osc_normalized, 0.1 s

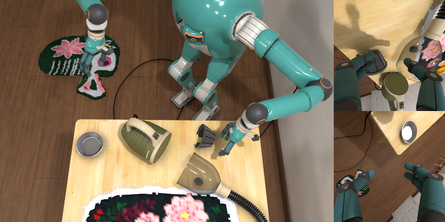R 577 -111 231, 37 10 -92, 91 16 38, 66, tips 0 -42 146, 12 41 146, -12 41 146. L 413 442 115, 34 -14 -93, 85 47 24, 64, tips 0 41 145, 12 -40 147, -12 -40 147. Camera 878 610 1354, -30 -31 -90, -72 70 0

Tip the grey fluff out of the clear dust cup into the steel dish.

[0.000, 0.000, 0.000, 0.000, 0.000, 0.000, -0.05, 0.000, 0.000, 0.000, 0.000, 0.000, 0.000, 0.000, 0.000, 0.000, 0.049, 0.120, 0.039, 0.047, -0.001, -0.036, -0.14, 0.000, 0.000, 0.000, 0.000, 0.000, 0.000, 0.000, 0.000, 0.000]
